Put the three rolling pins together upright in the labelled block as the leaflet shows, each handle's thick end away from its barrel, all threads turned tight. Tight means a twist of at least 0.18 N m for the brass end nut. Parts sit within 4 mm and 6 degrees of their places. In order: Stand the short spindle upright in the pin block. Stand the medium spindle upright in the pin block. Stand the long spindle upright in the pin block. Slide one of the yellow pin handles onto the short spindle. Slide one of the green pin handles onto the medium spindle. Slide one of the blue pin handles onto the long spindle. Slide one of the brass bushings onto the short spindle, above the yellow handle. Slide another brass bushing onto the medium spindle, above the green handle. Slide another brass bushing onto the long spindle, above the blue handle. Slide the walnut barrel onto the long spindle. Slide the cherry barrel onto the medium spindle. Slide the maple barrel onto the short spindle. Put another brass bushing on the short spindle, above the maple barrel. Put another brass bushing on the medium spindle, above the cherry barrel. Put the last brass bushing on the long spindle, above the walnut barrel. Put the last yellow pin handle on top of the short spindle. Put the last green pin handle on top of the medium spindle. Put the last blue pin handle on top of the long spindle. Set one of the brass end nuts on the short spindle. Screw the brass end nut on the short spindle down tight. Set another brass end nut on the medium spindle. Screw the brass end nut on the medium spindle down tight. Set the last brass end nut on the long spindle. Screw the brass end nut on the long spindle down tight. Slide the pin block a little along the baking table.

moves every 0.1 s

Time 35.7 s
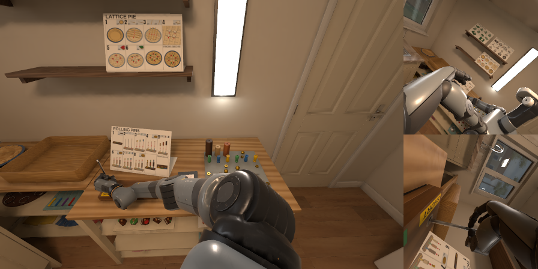C534 R373658382466519592408472472000t518538608i525557609m506545564r486543556e481604321 L440509177567525570572500430096t517513622i529394623m506393625r482393621e424587132 E438534

R501501498t500497500i500503500
R503501492t500494500i500506500m500500502r500499502
R506500486t500491501i501507500m500499506r500499505
R507498485499502501500m500498507r500499505
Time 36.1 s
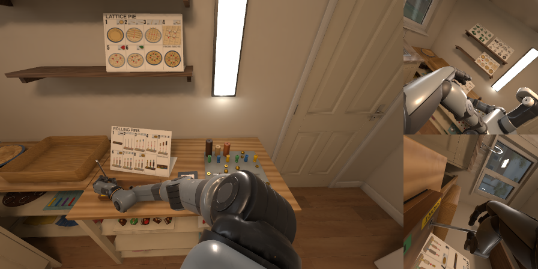C534 R375658378466520592408472472007t518531608i525564609m506544567r487542560e485606322 L440509177567525570572500430096t517513622i529394623m506393625r482393621e424587132 E438534

R508497487497504503500t499495500m500499507r500499505
R513494489494506505500m500500505r500499505
R520491490491509507500m500501504r500499504
R529488492490511508500r500499503
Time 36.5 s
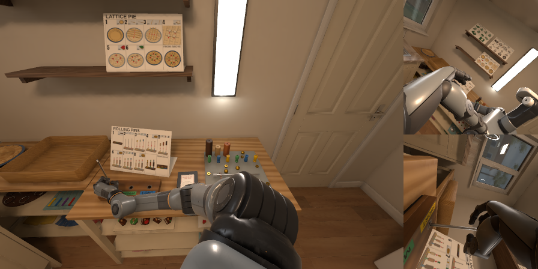C534 R382656373474528593409462486011t517528608i526566609m506544574r487541566e496613321 L440509177567525570572500430096t517513622i529394623m506393625r482393621e424587132 E438534

R535485494490512508500
R538484497489513508500
R539485498489513508500
R541487499490512508500
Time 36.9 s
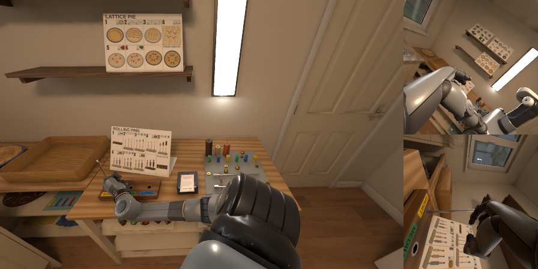C534 R399650371487541590413451510011t517527608i526566609m506544575r487540566e511621316 L440509177567525570572500430096t517513622i529394623m506393625r482393621e424587132 E438534

R542487501490512509500
R543488502489513509500
R543489502489513508500
R543490503490512508500
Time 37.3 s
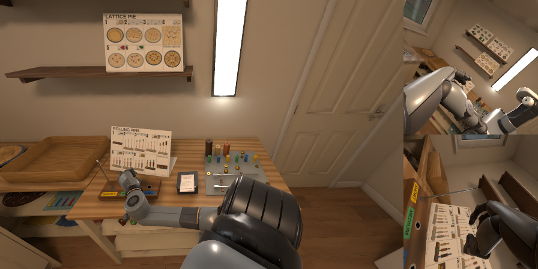C534 R419645372497555583424444534011t517527608i526566609m506544575r487540566e525625309 L440509177567525570572500430096t517513622i529394623m506393625r482393621e424587132 E438534

R544491504489513508500
R545493505489513508500
R545494506489513508500
R545496507489513508500
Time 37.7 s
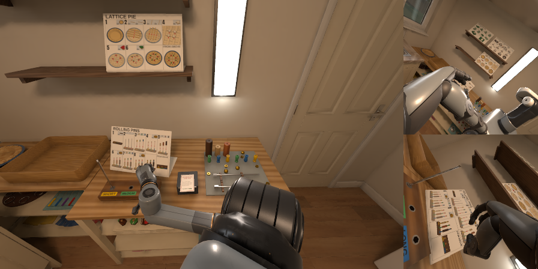C534 R439642374503569573440444556011t517527608i526566609m506544575r487540566e537626301 L440509177567525570572500430096t517513622i529394623m506393625r482393621e424587132 E438534

R545497507489512508500
R547498508489513508500
R546499508489513508500
R547501508489512508500e520496484
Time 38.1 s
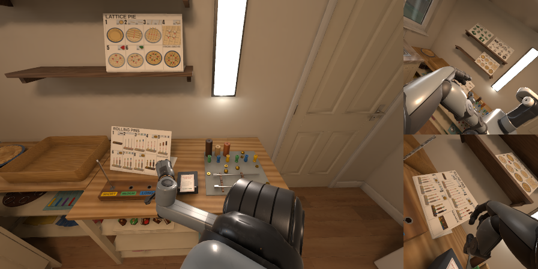C534 R460642377506581559459449575011t517527608i526566609m506544575r487540566e547626293 L440509177567525570572500430096t517513622i529394623m506393625r482393621e424587132 E438534

R546503508489512507500e519495486
R547504510489512507500
R548506510489512508500
R549508510489513508500
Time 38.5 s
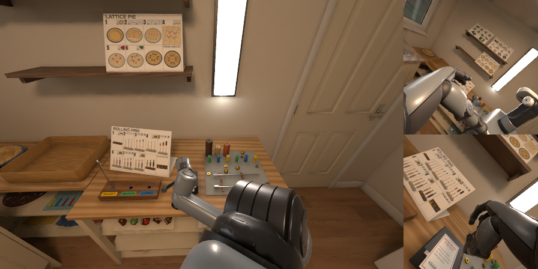C534 R481645380504590543479459589011t517527608i526566609m506544575r487540566e555624286 L440509177567525570572500430096t517513622i529394623m506393625r482393621e424587132 E438534

R549509510489513507500
R548511510489512507500e514494490
R549514510489511507500
R549515510489511507500
